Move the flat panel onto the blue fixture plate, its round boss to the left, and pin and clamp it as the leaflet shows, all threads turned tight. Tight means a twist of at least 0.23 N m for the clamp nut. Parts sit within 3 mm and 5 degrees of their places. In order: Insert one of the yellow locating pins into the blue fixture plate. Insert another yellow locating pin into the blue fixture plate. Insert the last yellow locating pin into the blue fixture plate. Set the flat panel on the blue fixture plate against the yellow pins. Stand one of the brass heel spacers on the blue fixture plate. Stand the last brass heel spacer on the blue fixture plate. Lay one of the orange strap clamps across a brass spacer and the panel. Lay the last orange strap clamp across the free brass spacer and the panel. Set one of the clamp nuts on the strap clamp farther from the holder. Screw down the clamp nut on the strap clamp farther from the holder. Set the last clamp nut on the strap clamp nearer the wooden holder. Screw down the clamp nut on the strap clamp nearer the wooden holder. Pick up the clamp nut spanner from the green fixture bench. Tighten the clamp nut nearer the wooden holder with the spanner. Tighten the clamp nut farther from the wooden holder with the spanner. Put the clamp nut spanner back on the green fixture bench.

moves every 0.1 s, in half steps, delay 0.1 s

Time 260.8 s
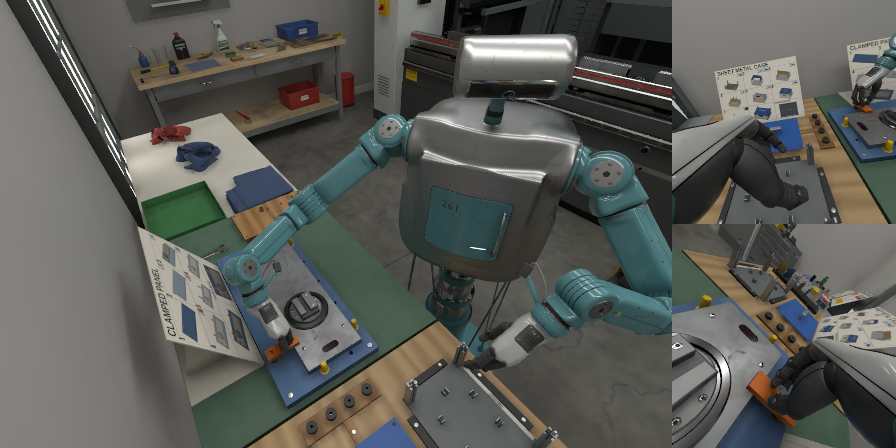C541 R458695369500600501543501410010t515532624i524554625m507560626e475648452 L565664341462587533566500575037t515489624i515418626m506456574e664655354

R500502504498606499500t501508497i499496498m499492496
R501500503500606500500t501508498i499495498m499490496e515532546
R501500503500606500500t500508498m499489496
R502500504500608500500t500509498i498494498
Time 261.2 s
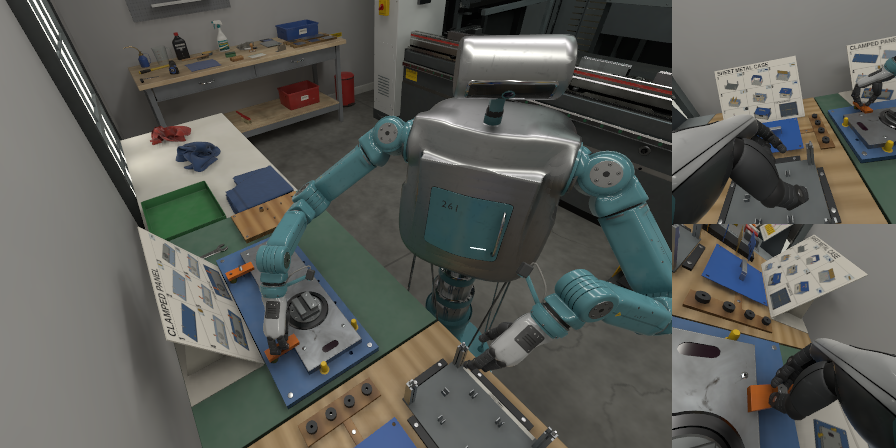C541 R458695369500600501478501402009t516534623i524554625m506562626e476653462 L565664341463587533566500575037t515489624i515418626m506456574e664655354

R501502505500616500500t500508498m499488495
R501502505502622501500m499489496
R501502505502624501500m500488495
R503502507502626501500
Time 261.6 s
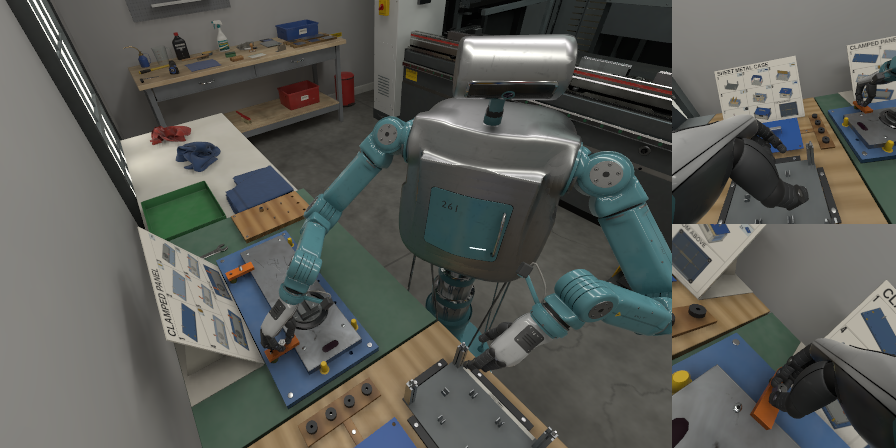C541 R458695368501600499408500460008t516536624i524555626m506562627e488662450 L564664341463587533566500575037t515489624i515418626m506456574e664655354

R503502507503626499500m500487494
R505502508504624500500t498507498i499494498
R508502507504622500500
R509502505504610500500t498505498i499496498m499492496
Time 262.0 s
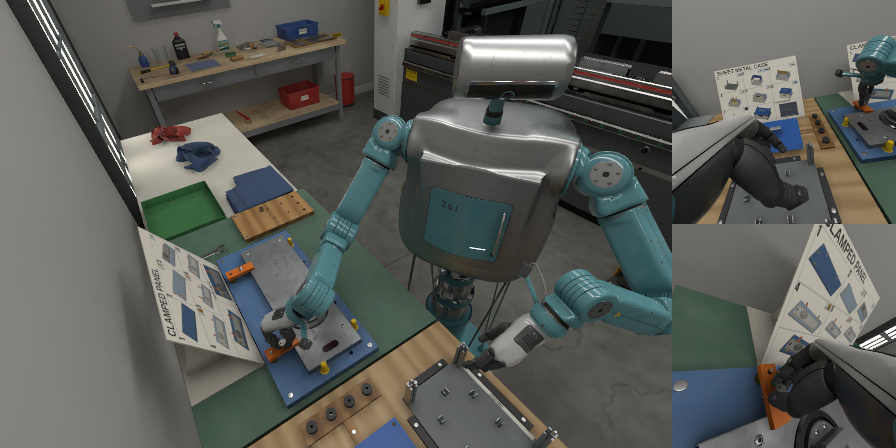C541 R457695368500600499407501536009t517535624i524556626m507561626e497661433 L564664341463587533566500575037t515489624i515418626m506456574e663655354

R510500506504570498500t499502499i499499499m500498499
R510500506503522499500t500500499i499501500m500501500
R509500505501462498500t500499500i499500500m500502501e486530538
R505502503501414498500t500499500i499500499m500503500e470556582
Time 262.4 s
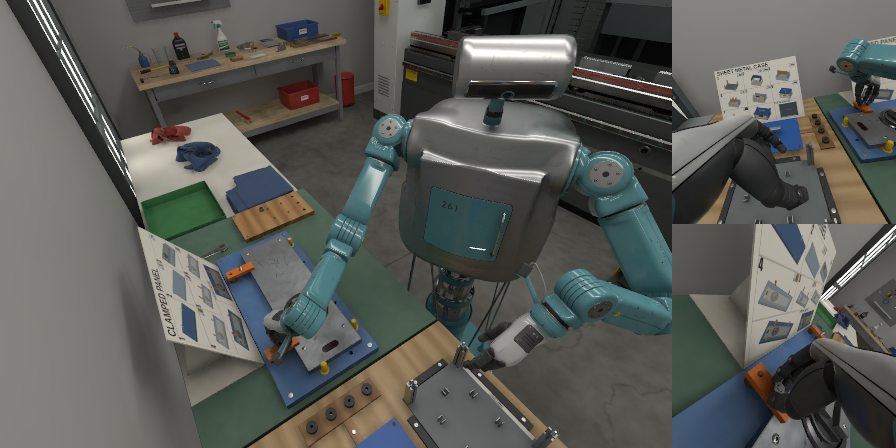C541 R458695368500600499426500568013t517533624i525560626m507561626e502652419 L564664341463587533566500575037t515489624i515418626m506456574e663655354

R505502503500386500500t500498500i499499499m500503500
R503502502500378500500t499494500i499504499m500506500
R503500502500378500500i499506499m499504500e444516613
R502500501500378500500t499497500i499505498m499502499
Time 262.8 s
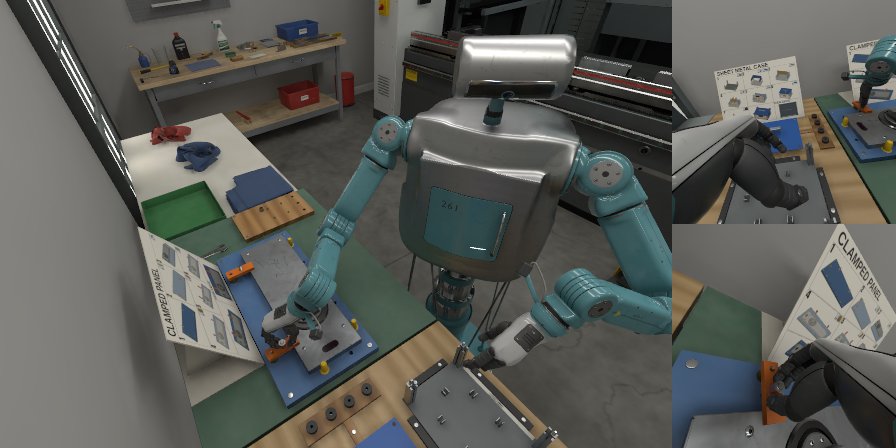C541 R458695369500600500400500494022t517529624i524565626m507566626e494663439 L564664341462587533566500575037t515489624i515418626m506456574e664656354

R502500501499378497500t499500500
R499500502499378497500i500500499m500499500
R497498501498382499500i500499501m500499500
R496498500497386498500i500498501
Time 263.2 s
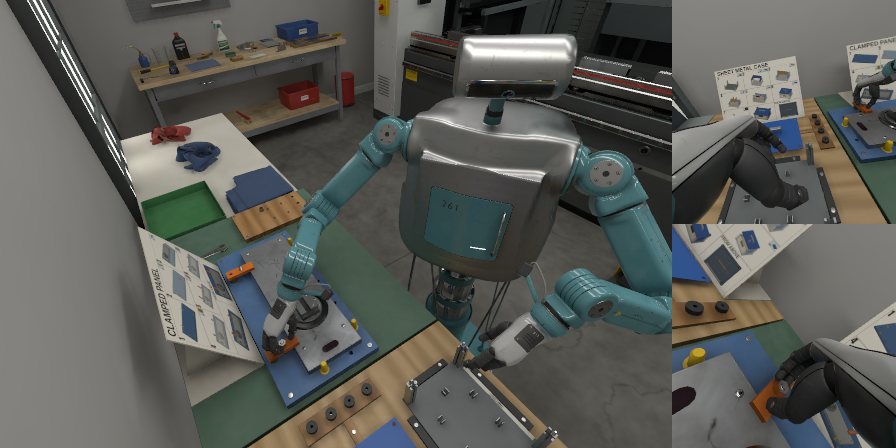C541 R459695369500600501442501419025t516528624i523568624m506568626e483660458 L564664341462587533566500575037t515489624i515418626m506456574e664655354

R497498498498392496500
R496498500499396497500
R494498499498396499500
R497498498498394499500
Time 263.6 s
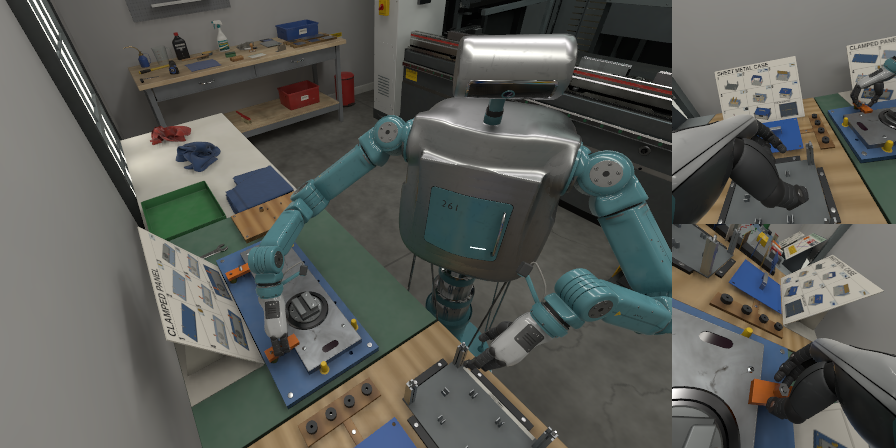C541 R458695369500600501516501401024t516528624i523566625m506566625e476651461 L565664341463587533566500575037t515489624i515418626m506456574e664655354

R499498497498400499500t499501501i500497500m500496500
R501498498498432499500t499503501i500495500m500495500
R501498498500470500500t500504500m500495500
R500500500502492501500t500506500i500495500m500495500
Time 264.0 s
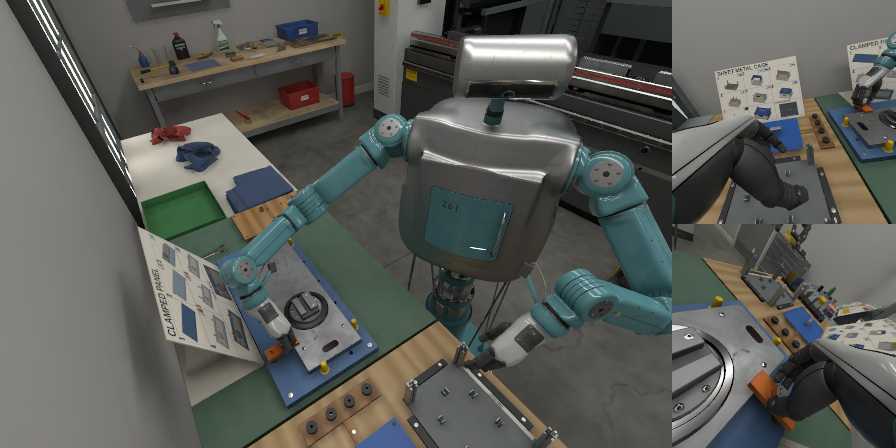C541 R458695369500600500568499426018t515529625i523563625m506563625e476644445 L565664341463587533566500575037t515489624i515418626m506456574e664655354

Rt500506500i500495500m500495500
R498500499500500500500t500500499i500495500m500499500
Rt500499499i500495500
Ri500495500
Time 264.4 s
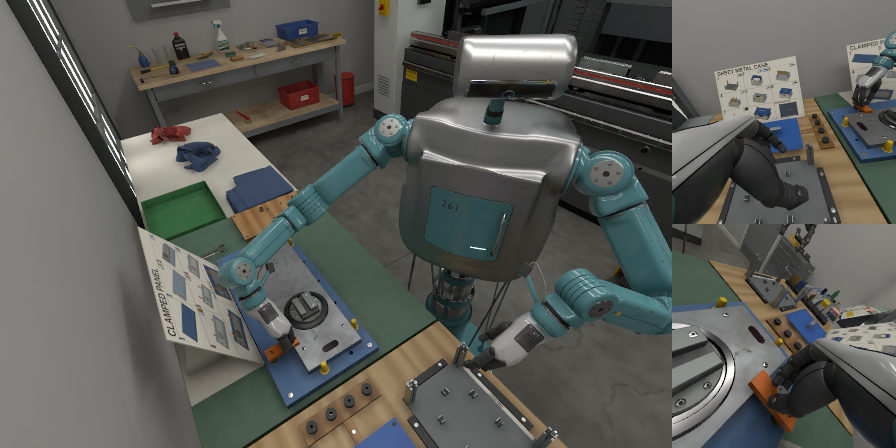C541 R458695369500600500569500428013t515531625i523557626m507560626e476643443 L565664341462587533566500575037t515489624i515418626m506456574e664655354

R499502502500528500500i500494500
R499502502502572501500t500504499i500499499m500497498
R500502504502600501500t501508498i499498498m500495498
R500500504500606500500t501512497i499496497m499492497
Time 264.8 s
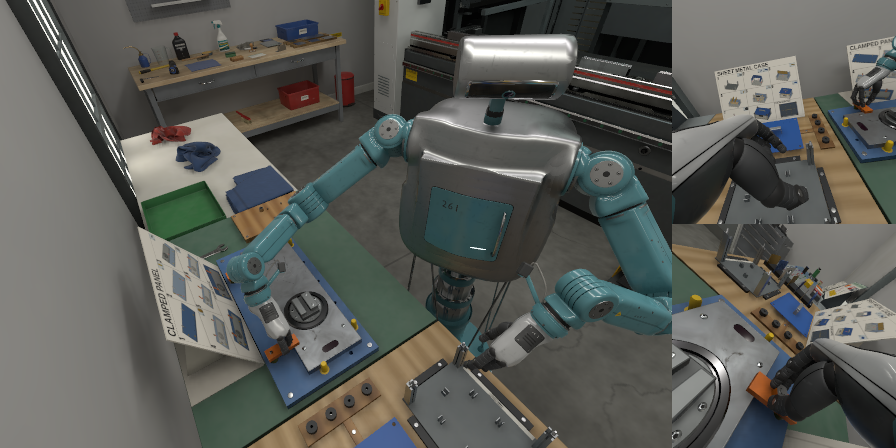C541 R458695369500600501542501409011t515531624i524553626m507562626e475647450 L565664341462587533566500575037t515489624i515418626m506456574e664655354

R501500503498604499500t501511497i499495498m499490496
R501500503500604500500m499489496
R501500503500606500500e527538505
R500502504500614500500
